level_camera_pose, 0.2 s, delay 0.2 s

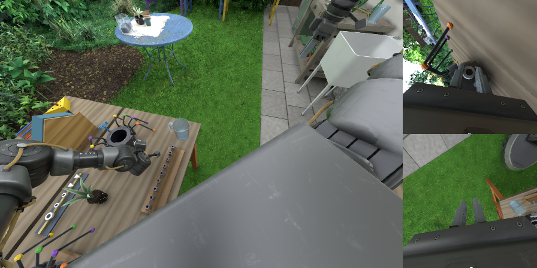R 429 291 587, -12 99 6, -45 0 -89, 16. L -350 659 353, -42 53 74, -33 67 -67, 27. Base. Camera 717, 0 84 54, 100 0 0
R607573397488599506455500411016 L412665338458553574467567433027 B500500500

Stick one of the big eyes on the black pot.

L408665341458553574467567433018
